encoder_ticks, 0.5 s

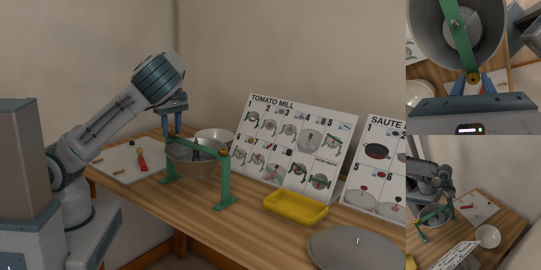R joints -77 -50 -82 115 -51 80 -31, 381 -249 185, 0 0 -100, -68 74 0, 37. Torso joints 429. Camera -849 -505 656, 93 11 -36, 12 -99 0
1166,1479,1112,3356,1471,2957,1697,37,429

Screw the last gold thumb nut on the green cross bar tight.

1126,1321,1207,3359,1365,3098,1016,37,429
